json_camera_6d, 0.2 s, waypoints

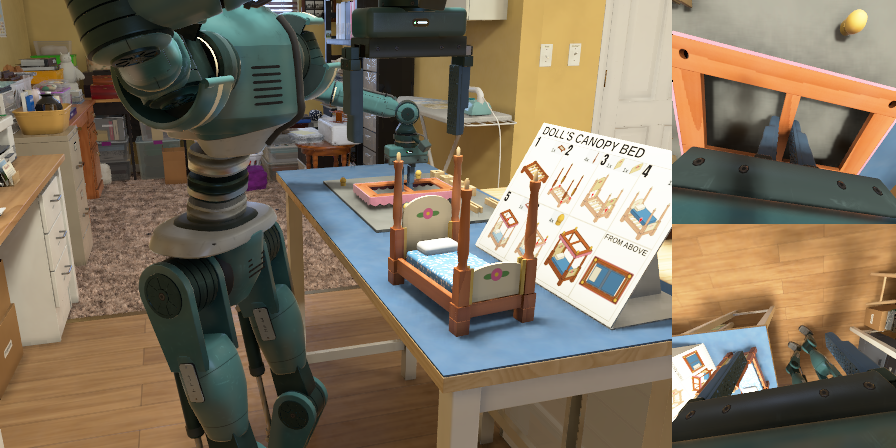R 76 -105 664, 1 95 30, -93 12 -34, 110. L 191 -98 1702, 1 95 30, -97 8 -24, 15. Base. Camera 462, -1 -95 -30
{"right": {"position": [0.076, -0.105, 0.664], "rotation": [0.364, 0.277, -0.889, -0.931, 0.119, -0.344], "gripper": 0.110}, "left": {"position": [0.191, -0.098, 1.702], "rotation": [0.257, 0.293, -0.921, -0.966, 0.085, -0.243], "gripper": 0.015}, "base": [0.000, 0.000, 0.000]}

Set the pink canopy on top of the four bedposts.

{"right": {"position": [0.076, -0.104, 0.664], "rotation": [0.377, 0.280, -0.883, -0.926, 0.126, -0.355], "gripper": 0.110}, "left": {"position": [0.192, -0.141, 1.622], "rotation": [0.110, 0.303, -0.947, -0.994, 0.044, -0.101], "gripper": 0.001}, "base": [0.000, 0.000, 0.000]}
